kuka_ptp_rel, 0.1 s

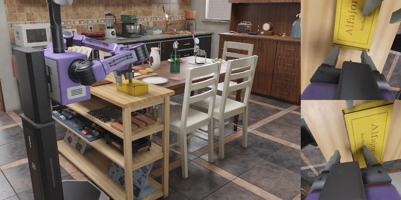R joints 108 21 77 97 -50 -96 13, 481 -11 79, 9 0 -100, 100 0 9, 72. L joints 116 36 58 92 -33 -72 -29, 541 107 74, 0 -33 -94, -100 1 0, 69. Torso joints 673. Base. Camera -639 -1480 571, 64 70 -32, 74 -68 -1

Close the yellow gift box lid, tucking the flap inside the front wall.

R: PTP_REL {A1 0.00, A2 0.08, A3 -0.12, A4 0.12, A5 -0.10, A6 0.17, A7 -0.06}
R: GRIP(71.6)
L: GRIP(69.8)
